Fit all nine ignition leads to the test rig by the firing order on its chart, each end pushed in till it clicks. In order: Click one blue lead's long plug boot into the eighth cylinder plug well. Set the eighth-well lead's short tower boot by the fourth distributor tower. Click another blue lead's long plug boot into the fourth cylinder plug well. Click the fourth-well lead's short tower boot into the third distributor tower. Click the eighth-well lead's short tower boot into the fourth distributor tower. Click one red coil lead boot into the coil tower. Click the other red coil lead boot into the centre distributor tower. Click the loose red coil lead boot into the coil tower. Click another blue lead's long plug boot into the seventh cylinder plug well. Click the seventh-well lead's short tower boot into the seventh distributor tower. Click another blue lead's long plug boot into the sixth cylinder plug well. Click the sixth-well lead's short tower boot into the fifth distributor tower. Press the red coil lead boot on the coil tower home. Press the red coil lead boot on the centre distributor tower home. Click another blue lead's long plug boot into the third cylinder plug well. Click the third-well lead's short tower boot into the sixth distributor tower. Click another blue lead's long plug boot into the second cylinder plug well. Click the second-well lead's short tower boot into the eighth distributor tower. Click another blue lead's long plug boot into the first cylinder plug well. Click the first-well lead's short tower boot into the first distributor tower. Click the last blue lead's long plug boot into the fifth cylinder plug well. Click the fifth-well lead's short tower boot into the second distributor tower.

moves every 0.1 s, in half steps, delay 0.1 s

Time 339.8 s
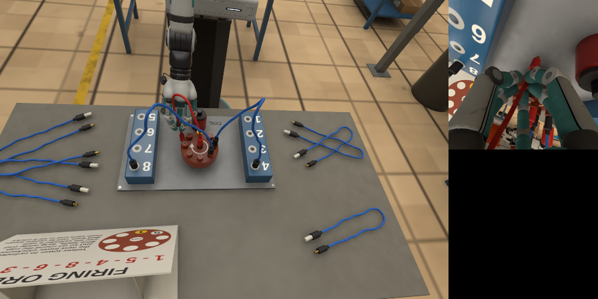C559 R483662368498590456597491478017t500484647i516495646m509513646r490514647l484495646e486513437

R489510505523490506500
R493512504522490505500
R494512501521488501500r501499499
R496512500520488499500
R497514499517490498500
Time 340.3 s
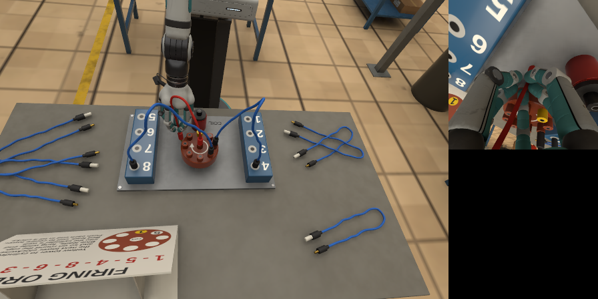C559 R481666370498597475599498487017t500484647i516495646m509513646r490513647l484495646e485516434

R499514498514492497500
R498512501513494494500
R498506501508496494500
R498502501
hold
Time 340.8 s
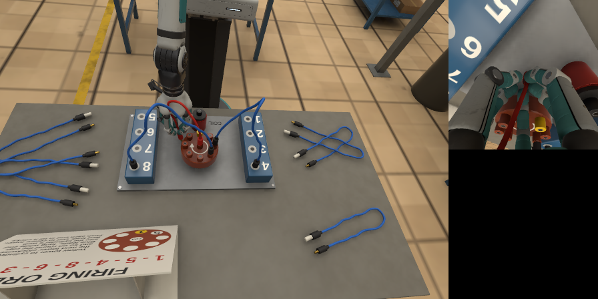C559 R481669369503599486600496493016t500484647i516495646m509513646r490513646l484495646e484519430

Rr500500501
hold
Rt500504499i497501500m498498500r502498500l503500500
Rt500506499i495501500m497496500r504495499l504501500
Rt500505500l504501500
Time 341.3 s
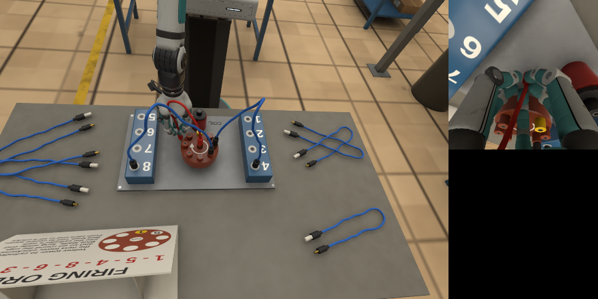C559 R481669369503599486600496493014t500486646i514495647m509513647r490513647l485495646e484519430

Rt500504500i495502500m500501500r504495499l505502500
Rt500505500i495502500m500502500r505496499l505502500
Rt500505500i494502499r505495499l505502500
Rt500506500i493502501r505494501l507502500
Rt500507499i498500498r506493501l509503501
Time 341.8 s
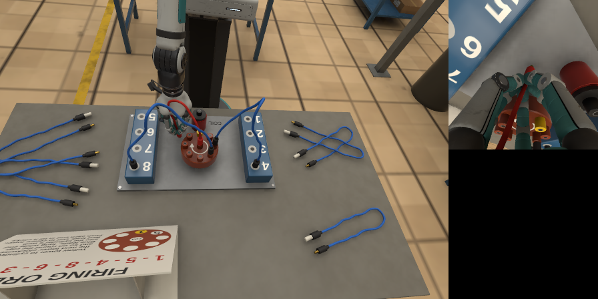C559 R481669369503599486600496493008t500491648i511497649m509512647r493509648l489497648e484519430

Rt500509499l510503499
Rt500509498r504496495l511503497
Rt500509496i489502498m497496498r507490495l511503495
Rt500511493i483504496m494492496r509485492l516504493
R499494503i484504495
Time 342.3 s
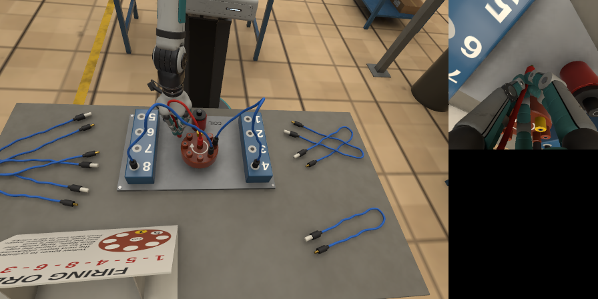C559 R481669369503599486600496493006t500494650i510497649m508512647r494510652l490499652e484519430

R499486503i485504494l517503492
R499478503
R500470504m496493495
R501462511i486503494m496493496l515503493
R503450516
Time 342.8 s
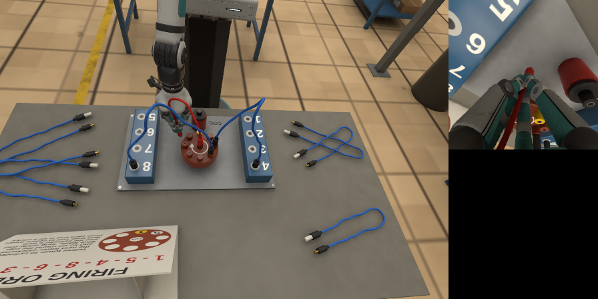C559 R481663370503599486600496493006t500493649i509499651m507511647r494511652l491499651e484515435

R504444518
R503442519
R503444519i486503493
R503448519502498499500
R503462514
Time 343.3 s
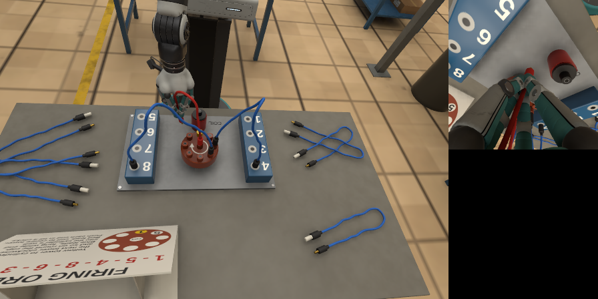C559 R482649374503599486600496493006t500494649i509499651m507512647r494511652l491499651e486506447

hold
R498496501
hold
hold
hold
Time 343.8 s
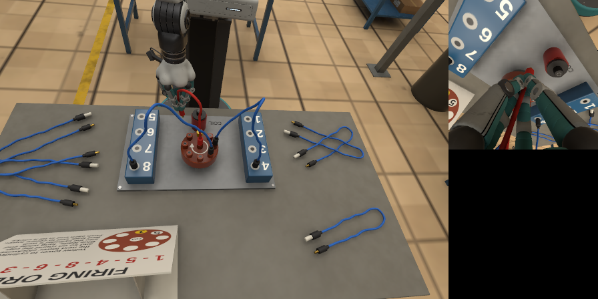C559 R483645375503599487600496494006t500494649i509499651m508511647r494511652l491499651e486505449

R514490511498506505500
R530484521499512512500
R542484526500512513500
R545492529500514513500
R547496528500514513500
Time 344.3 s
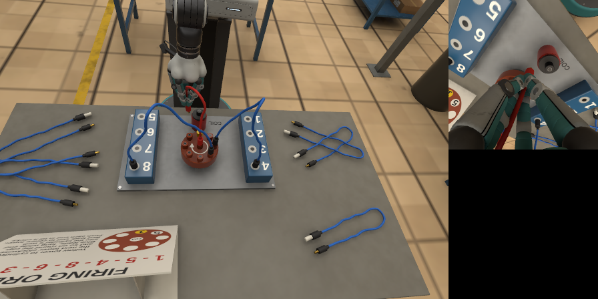C559 R491643381493599487599505484006t500494649i509499651m508511647r494511652l491499651e492502454

R545500527500512513500
R533508522501510511500
R520512514499508507500
R509508509
hold
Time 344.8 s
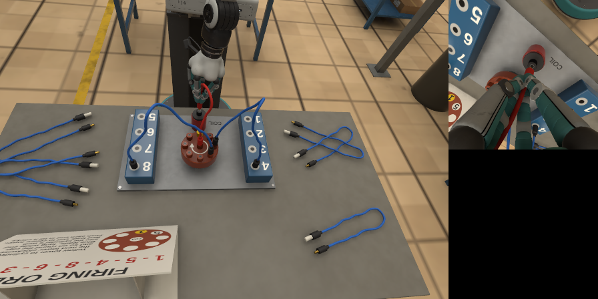C559 R499645385483598487596514477006t500494649i509499651m508511647r494511652l491499651e498502454

hold
hold
hold
R496502502
R496508502
R496508502
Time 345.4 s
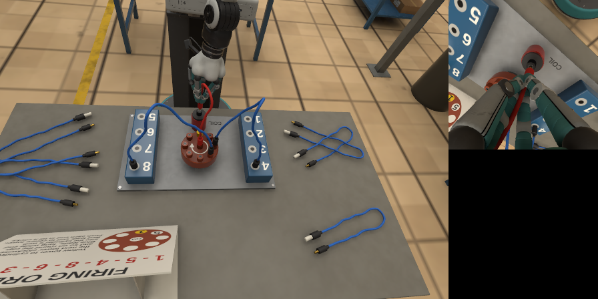C559 R499645385483598487596514477006t500494649i509499651m508511647r494511652l491499651e498503453

R498506501
hold
hold
hold
R497502504i485503492m495492495l516503492
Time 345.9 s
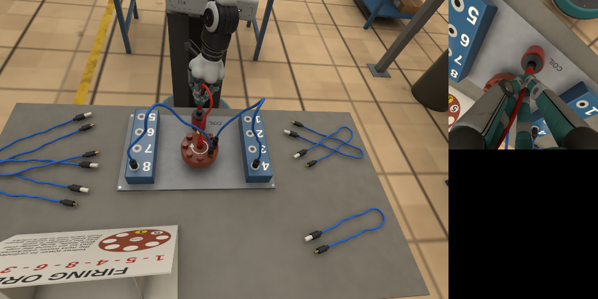C559 R499647385483598487596514477005t500494649i509499651m508511647r494511652l491499651e498503452

R497506504
R497510504
R497512504r510484491
R497512504
R497514504
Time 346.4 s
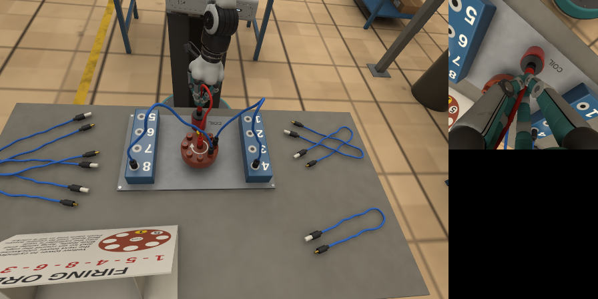C559 R499649385483598487596514477005t500494649i510498651m507511647r494510652l491499651e498504451

R497516504
R497518504
hold
hold
hold
R497506504
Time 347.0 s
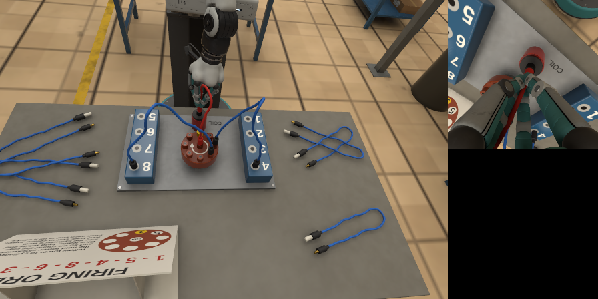C559 R499650385483598487596513477005t500493649i510498651m507511646r494510652l491499651e498505450

R497502504
R496498502
R497494504
Ri484504493
hold
hold
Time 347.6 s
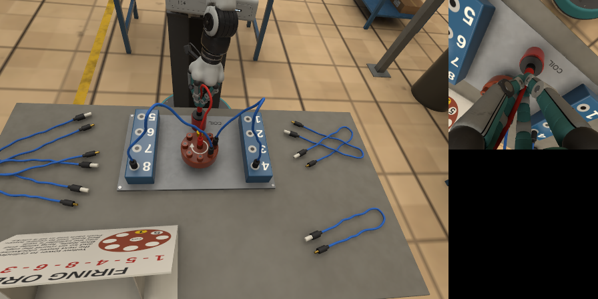C559 R498650385483598487596514477005t500493649i510498652m507511647r494510652l491499651e498504450

hold
Ri485503493m496493496l516503493
Rt500503497i492501496m499497497r506490495l509501496
Rt500489499i508495499m505505499r497502496l495496497
Rt500484498i513494497m508510500r493509494l490495494
Rt500483500i515493494m508511501r489513495l480492497
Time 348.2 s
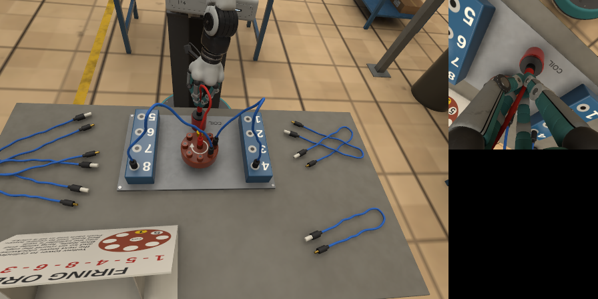C559 R498649385483598487596514477016t500485648i512496650m511515646r492512649l489496648e498504450

Rt500488499i515495496m505507501r489514495l481494496
R498498501i509497499r495507499l484495497
Rm501501500r499501500l490497497
Rl494498499
Rl498499501
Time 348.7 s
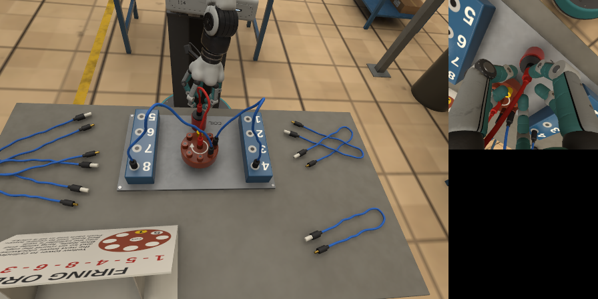C559 R499649385483598487596514477039t500473647i526492646m516522647r484523646l467489644e498504450

R497496504l501500501
R497486508l503501502
R497476517l504502501
R494470534l505502501
R492468548l505502501
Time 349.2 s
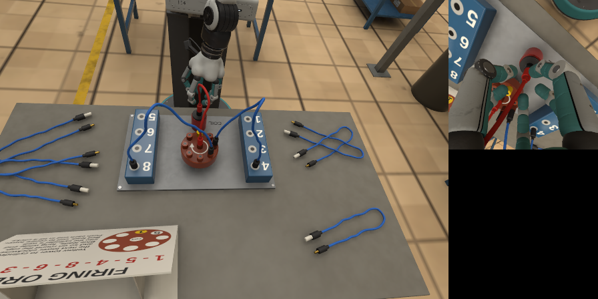C559 R498645389483598487596514477038t500473647i526492647m516522647r484522646l470490646e497501456

R485470552
R475472548
R461474535
R458478523
R472488511
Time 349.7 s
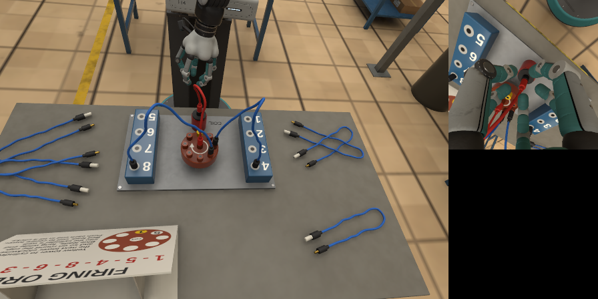C559 R491638400483598487596513477038t500473647i526492647m516522647r484522646l474492647e493496469

R488496503
hold
hold
R470504499501510497500
R437508498502520495500
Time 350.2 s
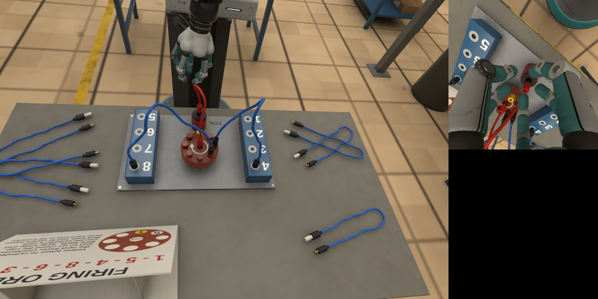C559 R487638400483598488596513474038t500473647i526492647m516522647r484522646l474492647e492496469

R406514495503528492500
R386516494502536490500
R377518495502540490500
R379518495503538492500
R398514496504532494500
